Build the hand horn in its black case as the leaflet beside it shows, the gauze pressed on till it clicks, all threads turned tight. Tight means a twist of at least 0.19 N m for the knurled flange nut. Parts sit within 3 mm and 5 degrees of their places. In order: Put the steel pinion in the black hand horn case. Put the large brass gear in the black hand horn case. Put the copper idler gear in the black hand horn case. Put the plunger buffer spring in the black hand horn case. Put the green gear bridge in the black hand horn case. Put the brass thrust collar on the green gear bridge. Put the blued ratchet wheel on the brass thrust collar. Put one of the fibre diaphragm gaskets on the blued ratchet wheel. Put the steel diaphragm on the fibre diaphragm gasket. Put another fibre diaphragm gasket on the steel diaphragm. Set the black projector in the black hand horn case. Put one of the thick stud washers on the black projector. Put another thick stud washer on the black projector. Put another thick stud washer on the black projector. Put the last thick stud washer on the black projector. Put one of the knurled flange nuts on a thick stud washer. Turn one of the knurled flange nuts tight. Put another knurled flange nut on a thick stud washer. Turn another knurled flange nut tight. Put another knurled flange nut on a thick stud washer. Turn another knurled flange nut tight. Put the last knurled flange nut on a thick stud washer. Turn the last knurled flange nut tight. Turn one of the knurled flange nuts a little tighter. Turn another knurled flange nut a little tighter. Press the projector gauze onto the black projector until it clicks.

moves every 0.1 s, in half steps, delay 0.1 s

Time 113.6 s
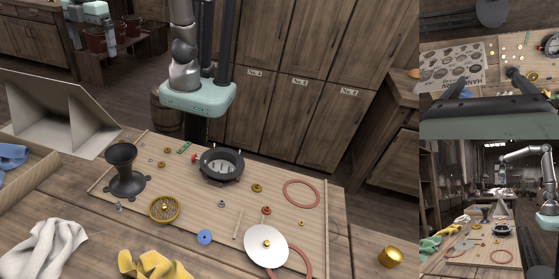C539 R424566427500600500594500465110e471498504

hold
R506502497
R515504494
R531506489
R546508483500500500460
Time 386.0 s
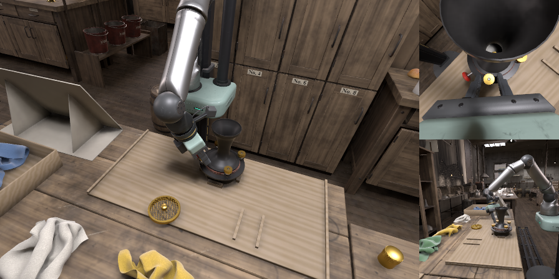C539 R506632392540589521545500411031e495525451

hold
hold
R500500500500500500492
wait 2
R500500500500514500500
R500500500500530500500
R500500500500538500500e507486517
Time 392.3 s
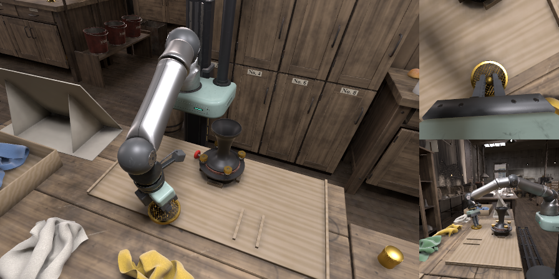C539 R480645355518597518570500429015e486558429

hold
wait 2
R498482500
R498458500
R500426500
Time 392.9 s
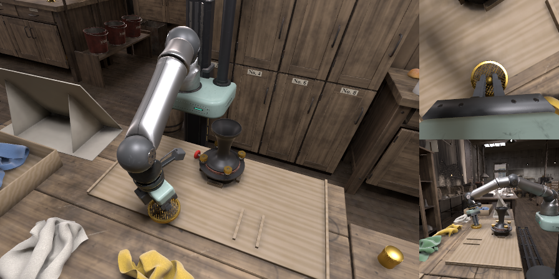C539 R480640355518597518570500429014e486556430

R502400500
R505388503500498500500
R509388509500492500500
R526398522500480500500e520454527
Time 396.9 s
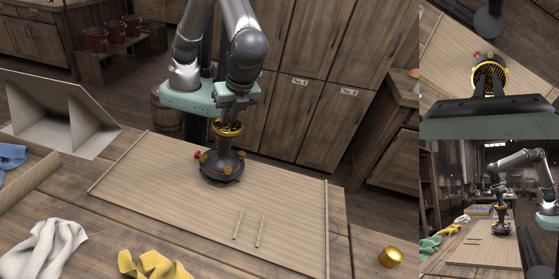C539 R520598395491597524595501531014e505516465

hold
R500506498
R498506498
R496506501
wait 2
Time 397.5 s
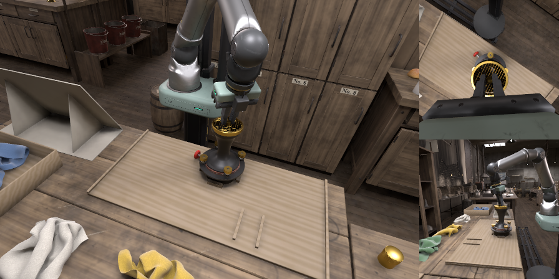C539 R520598395492597524595500531014e505516466

hold
R498506502
R501506504
hold
R502506502
hold
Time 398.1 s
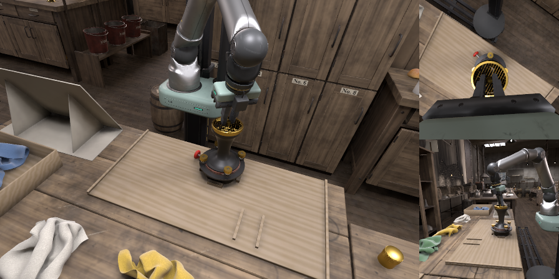C539 R520598395492597524595500531014e505516466

hold
R504506499
R504506497
R503506495
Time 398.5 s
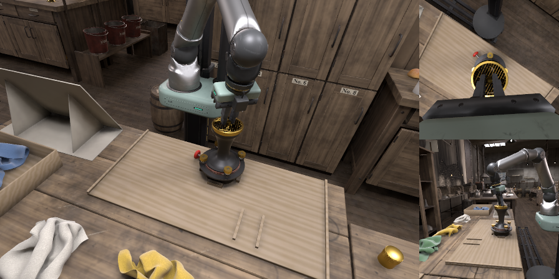C539 R520598395492597525595500531014e505516465

R505506495
R505506495
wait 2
R501506496
R499506494
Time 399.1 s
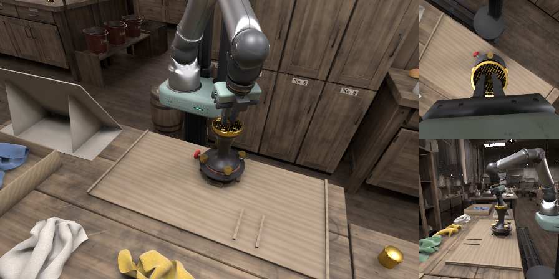C539 R520598395491596525595500531014e505517465

R497506494
R495506497
R496506499
R494506503
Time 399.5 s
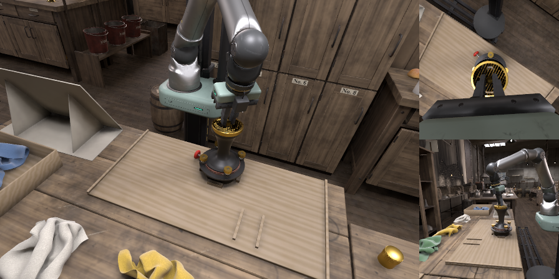C539 R520598395492597524595500531014e505517465

hold
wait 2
R496506503
R497506505
R499506506
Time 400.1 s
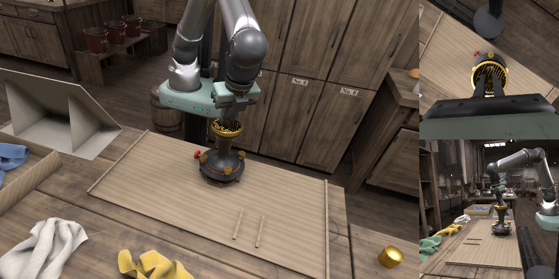C539 R520598395492597524595500531014e505516466

R501506506
R503506506
R505506505
R504504501
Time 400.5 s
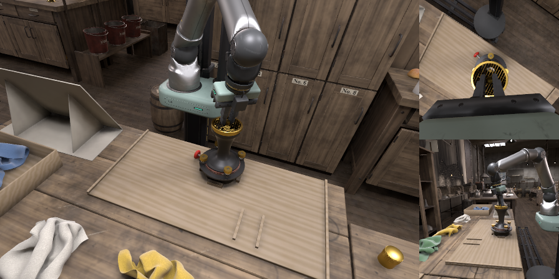C539 R520599396491597524595501531014e505516466

hold
hold
hold
R504502497
R502506498
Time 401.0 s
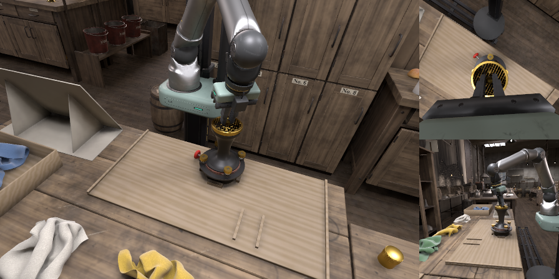C539 R520599396492596525595500531014e505516466

hold
R502506498
R502506500
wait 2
R502512500
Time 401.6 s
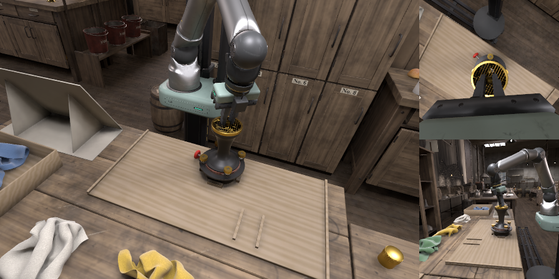C539 R520599396492596525595500531014e505516466

R502518500
R502524500
R502530500
hold
hold
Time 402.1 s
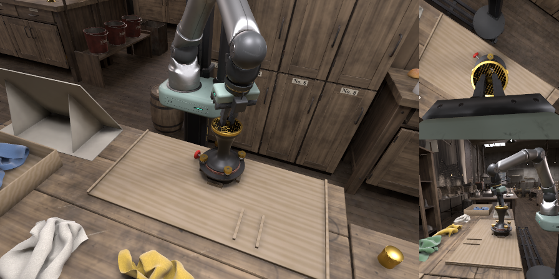C539 R520599396492597524595500531014e505516466

hold
R502522500
R502512500
R502504500
R502496500
R502494500
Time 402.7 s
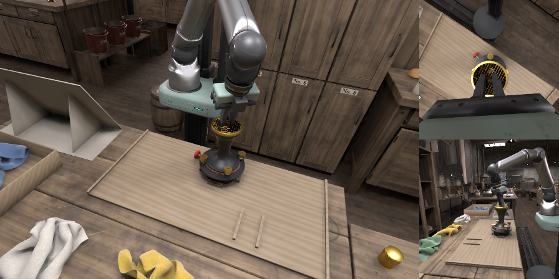C539 R520599396492597524595500531014e505516466

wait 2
R502498498
R502500498500500500520
hold
R502502500
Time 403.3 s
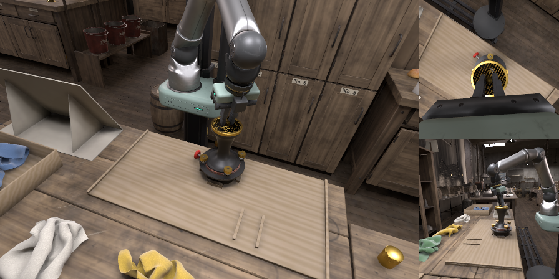C539 R520599396492597524595500531034e505516466

hold
R500498500
R500490500
R498478502
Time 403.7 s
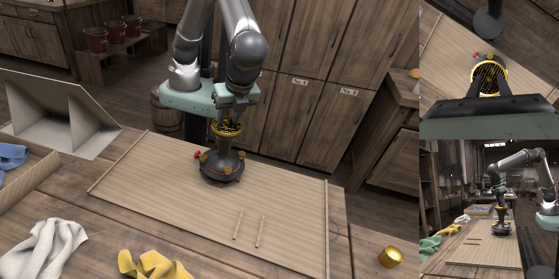C539 R520599396492597524595500531034e505516466

R496458511
R491438524500500500525
R488426540
R485428549
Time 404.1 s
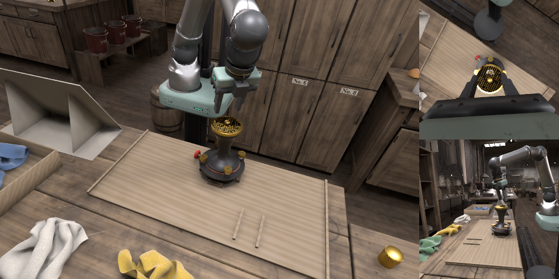C539 R519586401492597524595500531059e502510473

R486444541
R490464528
R496484515
R499494506
